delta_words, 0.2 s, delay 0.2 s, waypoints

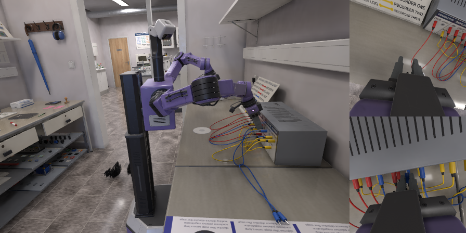R 405 373 915, 41 91 -6, -14 0 -99, 11. L 277 263 1272, 43 90 1, 2 1 -100, 26. Base. Camera 486, -2 31 95, 100 6 0

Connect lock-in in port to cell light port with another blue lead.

R right 13 near 3 tipaway 0 close 11 L right 1 tipaway 0 B500500500
